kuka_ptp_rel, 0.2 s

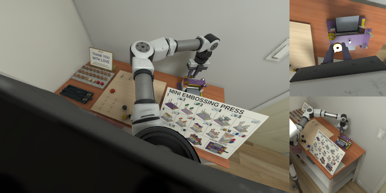R joints -34 101 95 85 79 86 -73, 809 -85 162, -1 0 -100, 39 -92 -1, 25. Torso joints 681. Base. Head 22 56. Camera 236 27 641, 52 21 -83, 37 -93 0

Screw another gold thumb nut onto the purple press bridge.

PTP_REL {A1 6.35, A2 -0.33, A3 1.04, A4 -6.81, A5 -0.49, A6 0.44, A7 -7.27}
GRIP(12.1)
